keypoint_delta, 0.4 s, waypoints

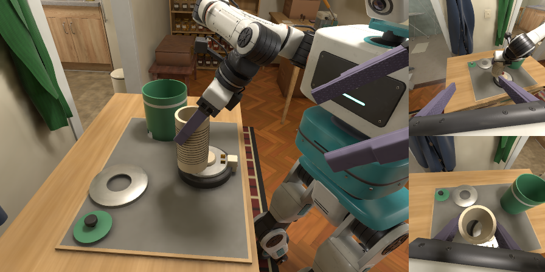R -33 341 494, -51 84 18, 33 0 94, 81. L 167 170 267, -74 63 22, 21 -9 97, 128. Camera 1380, 1 59 81, 100 -2 0

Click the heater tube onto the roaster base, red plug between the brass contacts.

R502499504501500581563500519 L500500500500500500501500500
